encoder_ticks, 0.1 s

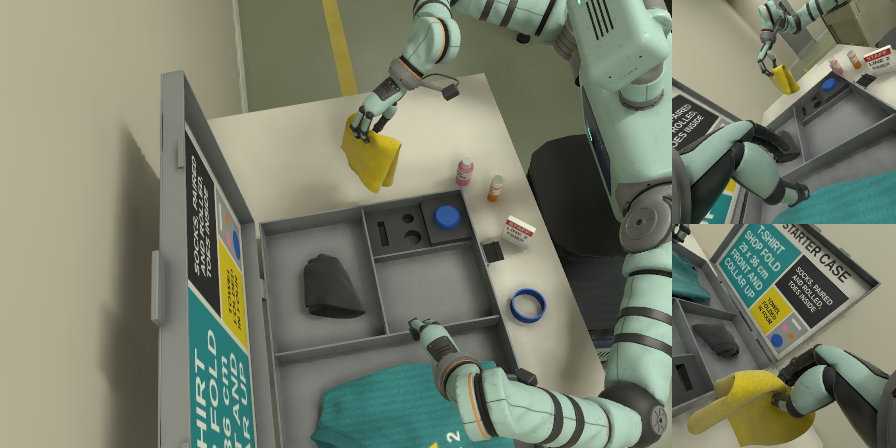R joints 109 52 -54 108 88 -89 80, 595 -5 201, 24 13 -96, 85 46 27, 7, tips 9 31 103, 17 50 104, 4 51 105. L joints 53 79 10 83 155 -123 -2, 530 403 168, 6 -14 -99, -40 90 -15, 47, tips 12 -10 104, 18 -69 105, 3 -70 105. Torso joints 95. Base. Camera 627 662 1024, 4 -50 -86, -100 4 -7
3288,2641,1430,3272,3054,1030,2955,7,9,31,103,17,50,104,4,51,105,2646,2942,2157,2995,3812,653,2027,47,12,-10,104,18,-69,105,3,-70,105,95,0,0,2048

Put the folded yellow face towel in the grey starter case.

3332,2580,1393,3248,3035,984,3050,0,15,46,98,17,40,101,4,45,102,2646,2942,2157,2995,3811,653,2027,48,13,-10,104,18,-69,105,3,-69,105,95,0,0,2048
